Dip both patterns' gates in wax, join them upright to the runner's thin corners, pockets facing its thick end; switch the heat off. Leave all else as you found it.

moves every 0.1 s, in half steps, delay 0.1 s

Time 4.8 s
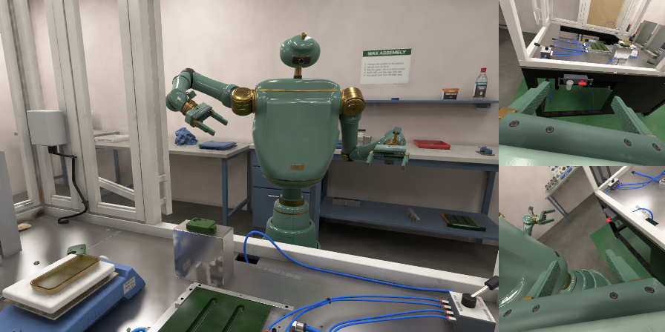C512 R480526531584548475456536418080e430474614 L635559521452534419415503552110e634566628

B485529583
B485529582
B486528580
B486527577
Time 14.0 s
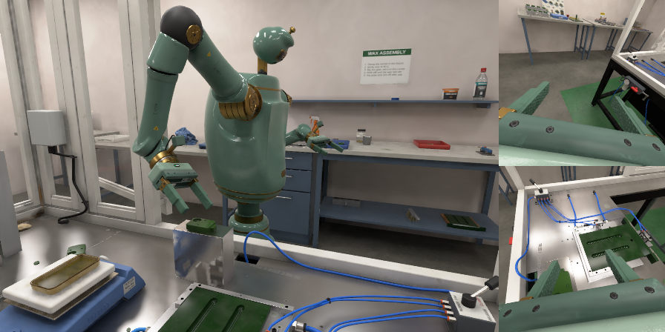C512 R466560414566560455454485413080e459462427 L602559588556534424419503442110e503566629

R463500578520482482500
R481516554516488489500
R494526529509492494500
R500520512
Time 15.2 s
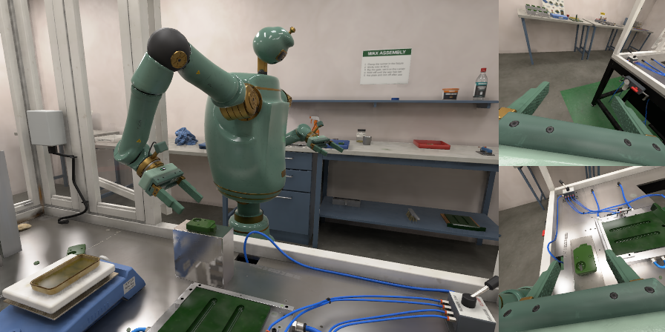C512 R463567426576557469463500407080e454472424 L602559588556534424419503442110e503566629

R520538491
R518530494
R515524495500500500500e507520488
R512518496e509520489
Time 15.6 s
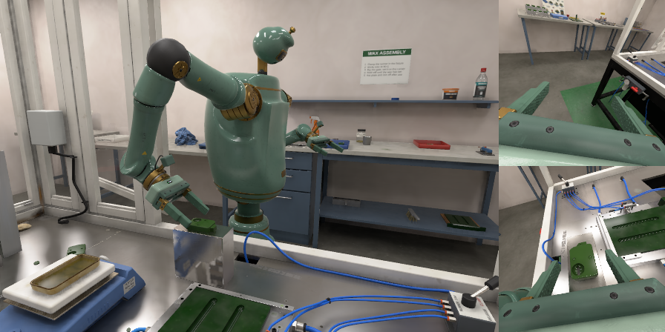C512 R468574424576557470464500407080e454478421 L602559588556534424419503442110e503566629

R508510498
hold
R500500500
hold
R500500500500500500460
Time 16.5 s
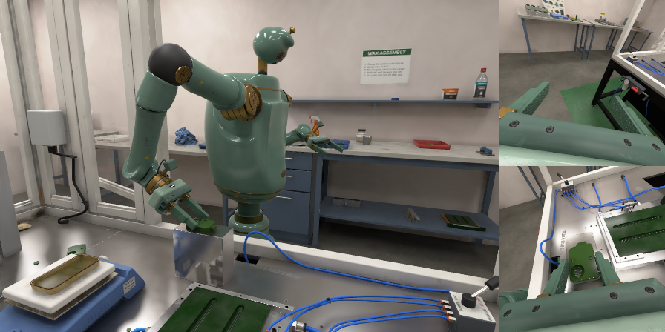C512 R469576424576557470464500407047e455480420 L602559588556534424419503442110e503566629

R499500502500500500490
R500496500500500500490
R500482500
R500464500
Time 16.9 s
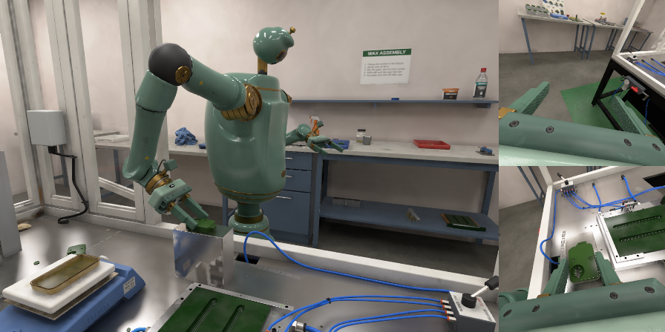C512 R469576424576558470464500407047e455480420 L602559588556534424419503442110e503566629

R500446496499500502500
R496438488499500506500
R481464474494502517500
R466498460492504528500
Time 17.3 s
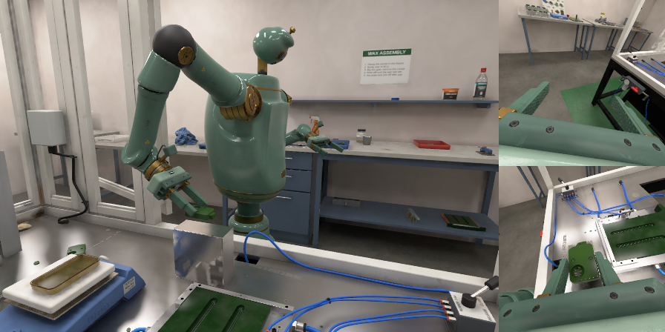C512 R468565422573561469463497407047e459466424 L602559588556534424419503442110e503566629

R455518456491506534500
R448524454491508537500
R445524456492508535500
R442522457494508536500
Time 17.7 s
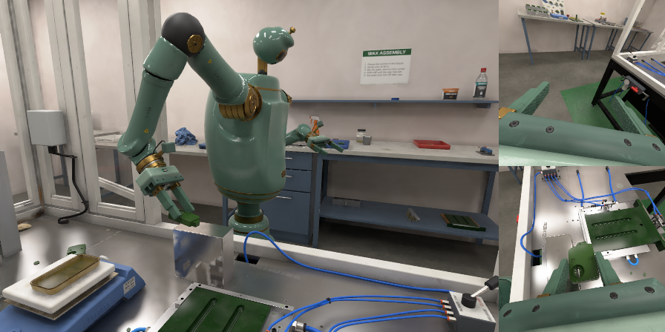C512 R458569412555575462462482409047e464465423 L602559588556534424419503442110e503566629

R439522458493508538500
R439520458493508538500
R436516458496508537500
R435514460496508537500
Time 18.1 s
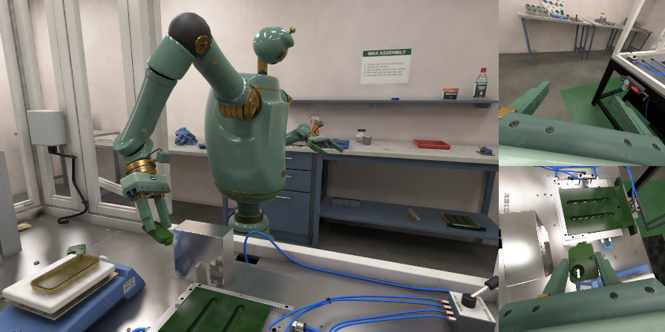C512 R445573403530584456464468413047e468466421 L602559588556534424419503442110e503566629

R433510461496510537500
R431508462499510537500
R430504464500510538500
R430500464500512538500
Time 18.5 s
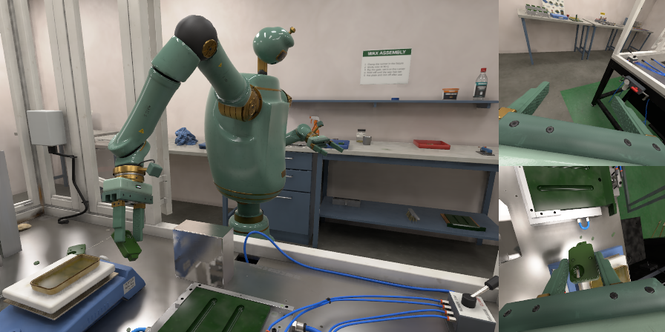C512 R430576394504588453468457416047e471468418 L602559588556534424419503442110e503566629

R429496466501514536500
R432494470501514536500
R432490472502516534500
R433486475505518534500
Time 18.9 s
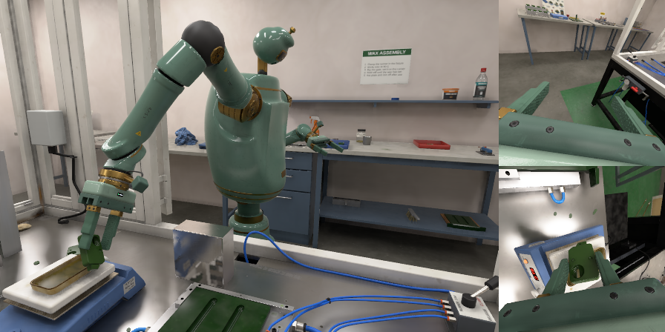C512 R415575387476586455472450418047e475472416 L602559588556534424419503442110e503566629

R435484479508518533500
R438482483509520531500
R442478488510524530500
R448476494512524526500
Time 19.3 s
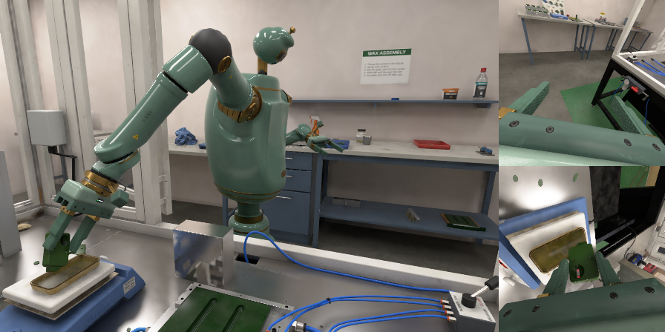C512 R401572383450580466472448419047e479476413 L602559588556534424419503442110e503566629

R455476501514526523500
R462476505516528519500
R473478509518530513500
R483480516519532507500
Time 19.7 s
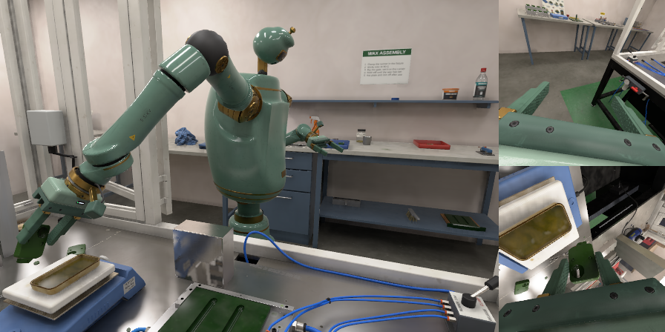C512 R392567382434574487464453420047e471473416 L602559588556534424419503442110e503566629

R499486521522532502500
R512490522522530495500
R523494519521530489500
R532498517521528485500
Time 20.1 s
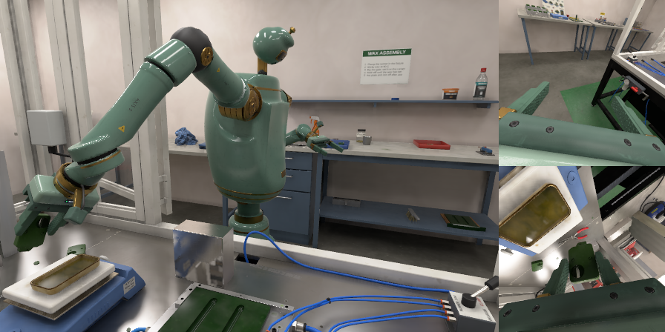C512 R393564386434574514445466423047e465474418 L602559588556534424419503442110e503566629

R542502516519526481500
R547506512516524477500
R547508508516522474500
R543510506515518476500
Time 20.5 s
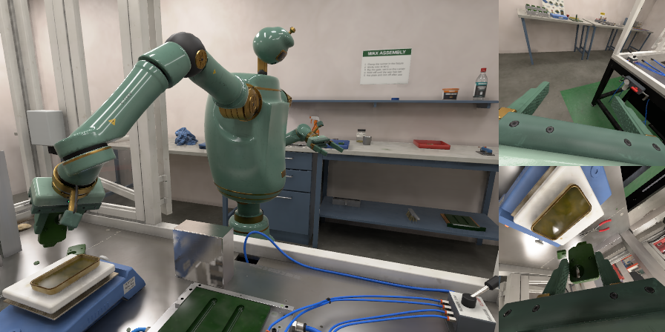C512 R402565389451580536428486432047e462478417 L602559588556534424419503442110e503566629

R529512502510512483500
R516512501506508487500
R506508501
hold
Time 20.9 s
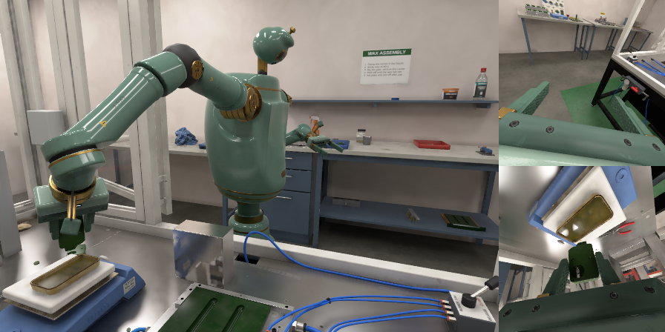C512 R408567390464582545422500438047e461482417 L602559588556534424419503442110e503566629

hold
hold
R499512497
R499528497
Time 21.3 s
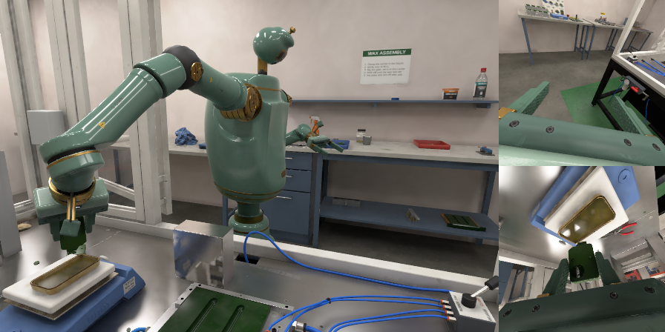C512 R408569390464582545422500438047e461483416 L602559588556534424419503442110e503566629

R499538497
R499538497499500502500
R498534499
R500526500
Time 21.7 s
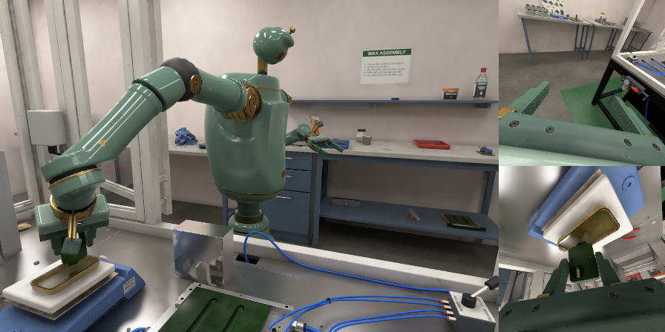C512 R408576389464582545422499438047e460489415 L602559588556534424419503442110e503566629

R500514500
hold
hold
hold
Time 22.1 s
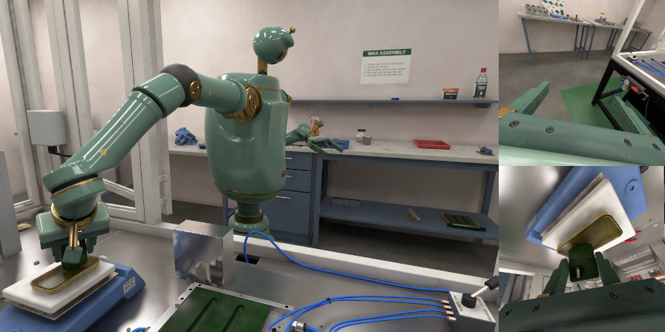C512 R408579389464582544422499438047e460492415 L602559588556534424419503442110e503566629

hold
hold
hold
hold
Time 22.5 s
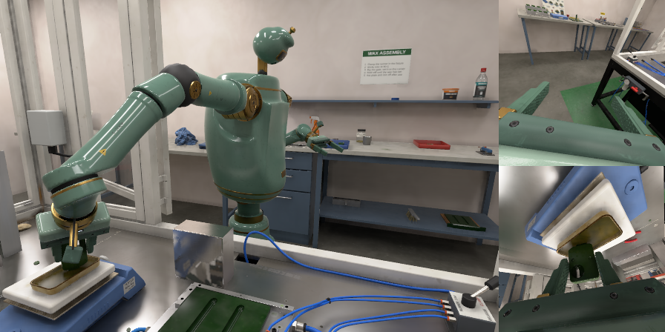C512 R408579389464582544422499438047e460492415 L602559588556534424419503442110e503566629

hold
R502496501
R503484502
R511468502501502498500
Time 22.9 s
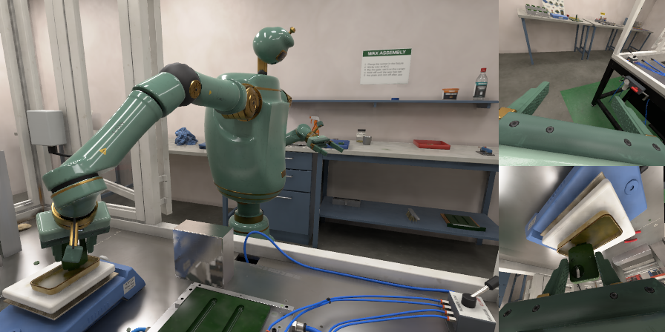C512 R409578389464582544422499438047e460490415 L602559588556534424419503442110e503566629

R538456500503512495500
R568454500504524493500
R593468494506530494500
R605486490506534494500
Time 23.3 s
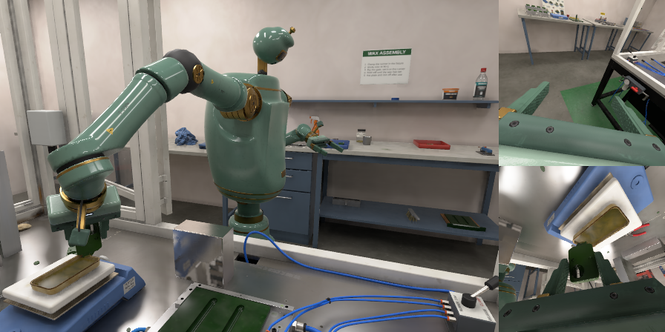C512 R422569389474582551414504450047e463484415 L602559588556534424419503442110e503566629

R609502487506536494500
R610512486505534496500
R610518486503534499500
R610520486502536501500
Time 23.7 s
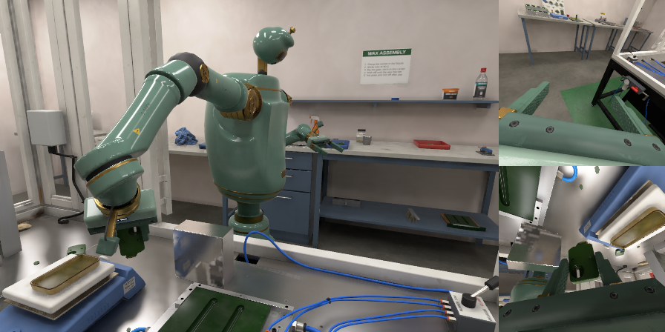C512 R442570386488581558405507470047e465486414 L602559588556534424419503442110e503566629

R608524484501536503500
R608528484501534503500
R607532483499534502500
R607532483498534503500
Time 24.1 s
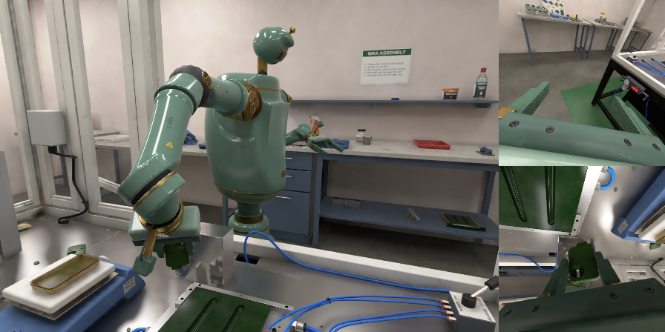C512 R469576382503580560400504499047e467495412 L602559588556534424419503442110e503566629

R607534483498536503500
R605534482497536505500
R602536483495534504500
R597536484495532504500
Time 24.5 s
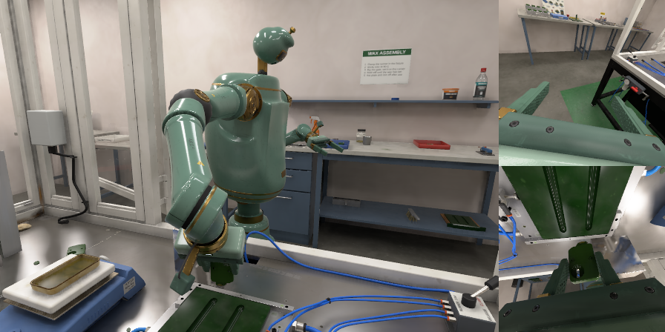C512 R491583379515581557403501524047e467508412 L602559588556534424419503442110e503566629

R576534488496524502500
R550532491497516501500
R526534495
R508534498500504500500
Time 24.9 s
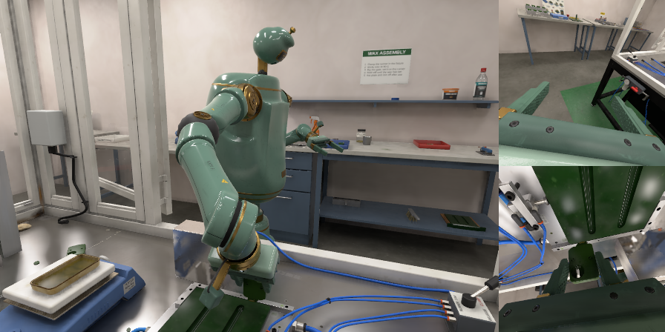C512 R503590377521582554407500536047e471519413 L602559588556534424419503442110e503566629

R501532498
R501526498
R500514500
R500514500
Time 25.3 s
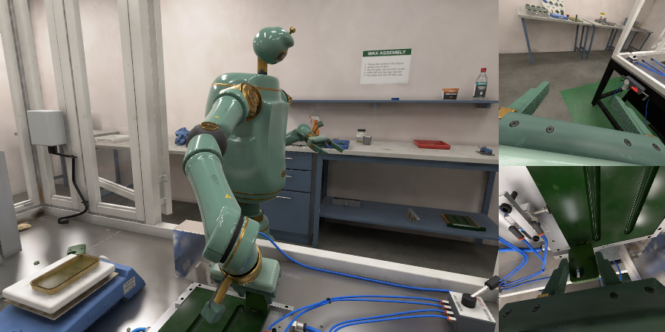C512 R503594377521581554407499537047e475523413 L602559588556534424419503442110e503566629

hold
hold
R502510501
R502508501
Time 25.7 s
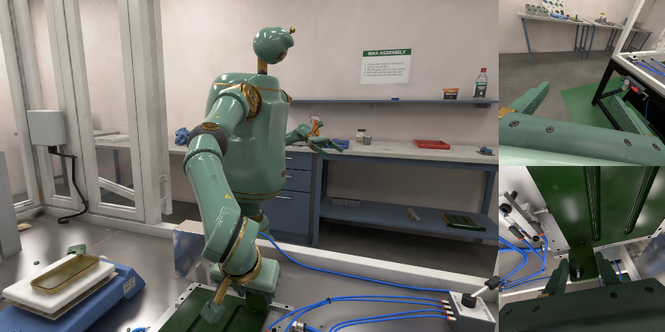C512 R503594377521581554407500537047e475523413 L602559588556534424419503442110e503566629

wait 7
R500508500
hold
hold
hold
hold
hold
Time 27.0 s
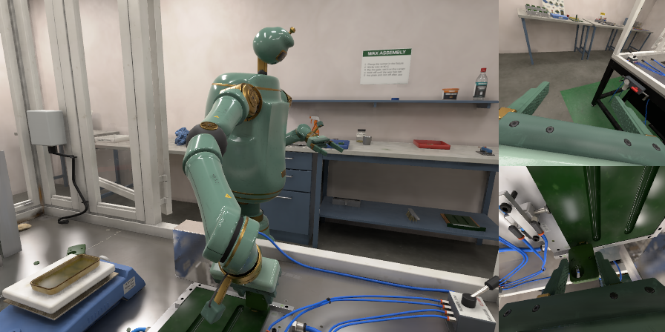C512 R503594377521581554407500537047e475523413 L602559588556534424419503442110e503566629

hold
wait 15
R500506500
R500502500
R500498500
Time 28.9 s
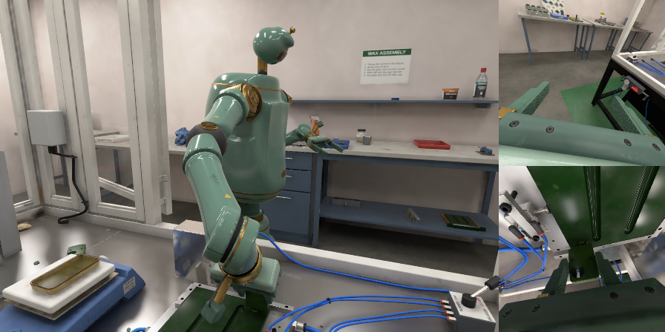C512 R503594377521582554407500537047e474523413 L602559588556534424419503442110e503566629

R500496500
R500494500
hold
hold
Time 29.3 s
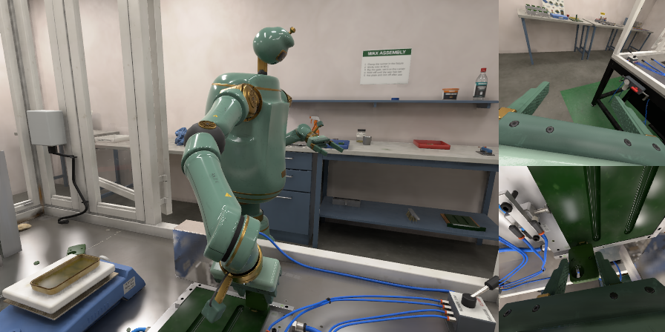C512 R503594377521582553407499537047e473522413 L602559588556534424419503442110e503566629

R500494500500500500534
hold
hold
hold
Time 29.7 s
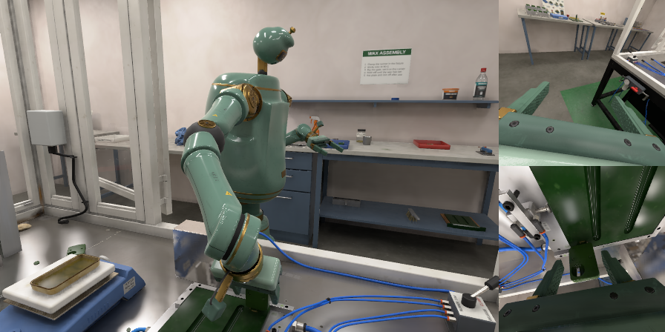C512 R503593377521582553407499537081e473522413 L602559588556534424419503442110e503566629

R497492501
R494476501
R483458504501502503500
R471440508504506509500
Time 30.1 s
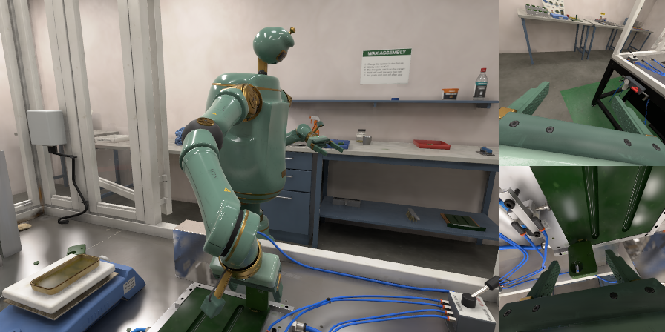C512 R502590377521582553407499537081e470517413 L602559588556534424419503442110e503566629

R461438514506510518500
R458448519507516523500
R455458524508520529500
R451466526507520530500e501430503
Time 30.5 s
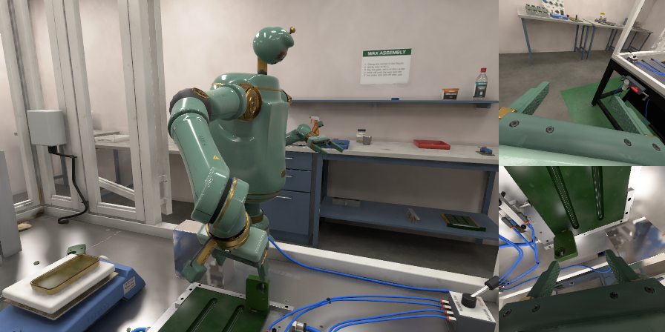C512 R493578380514583554412485546081e468497412 L602559588556534424419503442110e503566629

R448472527507520530500e499444506
R444476529505520529500
R443482531504520531500
R443484531503522530500
